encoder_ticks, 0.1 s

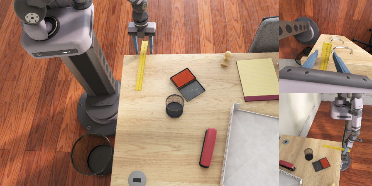R joints -109 60 101 -25 27 -39, -11 375 -11, 21 -3 -98, 16 99 0, 64. Torso joints 829. Camera 704 441 986, -43 -9 -90, 3 99 -11
812,2733,3200,1758,2350,1608,64,829

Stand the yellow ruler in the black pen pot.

813,2732,3202,1757,2348,1609,24,829
